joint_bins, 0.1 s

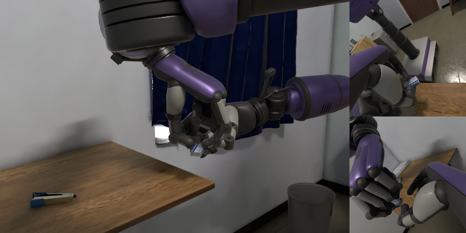R joints 60 -4 -81 66 -64 19 -165, 612 463 837, -55 79 -27, 82 57 -1, 20, tips 29 49 196, 29 115 198, 11 76 130, -17 70 116, -37 68 104. L joints 81 63 -83 95 120 -98 -109, 582 493 846, 0 -3 -100, 78 63 -2, 7, tips 30 -58 196, 31 -104 198, 11 -79 110, -17 -75 98, -39 -73 89. Torso joints 400. Camera -121 1027 1152, 81 -53 -25, -56 -83 -3

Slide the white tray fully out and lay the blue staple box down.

128 127 128 128 128 127 129 30 128 128 128 128 128 128 128 128 128 128 128 128 128 128 128 128 128 128 128 128 128 128 0 128 128 128 128 128 128 128 128 128 128 128 128 128 128 128 128
